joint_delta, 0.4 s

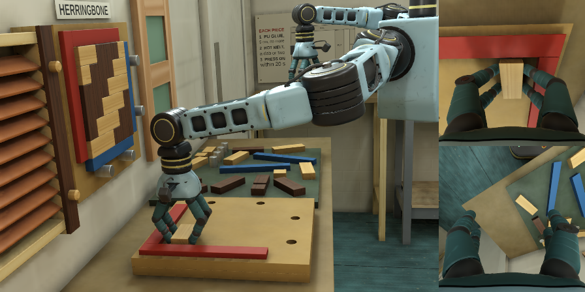R joints 106 45 -94 94 102 -97 -40, 493 -195 248, 0 0 -100, 0 100 0, 112, tips 19 -66 131, 19 66 131, -19 66 131, -19 -66 131. L joints 112 107 -121 90 -96 80 11, 305 609 55, 0 -1 -100, 90 44 0, 31, tips 19 23 131, 19 -24 131, -19 -23 131, -19 24 130. Torso joints 750. Base. Camera -368 1252 462, 64 -73 -24, -76 -64 -7

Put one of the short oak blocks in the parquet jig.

L498525510529478482507509t500505500i500495500m500495500r500505500 B500500500
